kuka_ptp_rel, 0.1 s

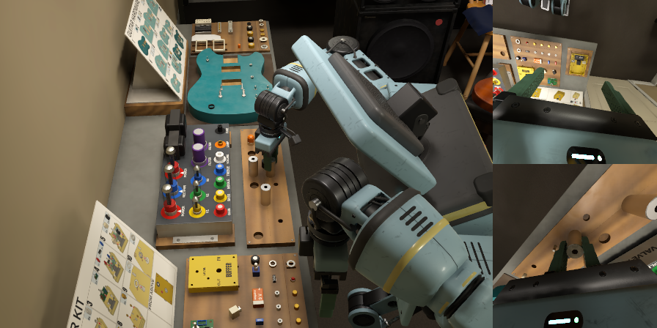R joints 124 74 -96 127 -92 87 -101, 406 -336 46, 0 -1 -100, 43 90 -1, 27. L joints 34 130 38 117 144 -99 45, 315 296 360, 0 0 -100, 0 100 0, 110. Torso joints 335. Base. Camera 404 811 1081, 5 -74 -67, -100 -5 -2

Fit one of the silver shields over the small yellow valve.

R: PTP_REL {A1 0.81, A2 0.05, A3 0.86, A4 0.08, A5 1.15, A6 1.17, A7 -0.01}
R: GRIP(17.4)
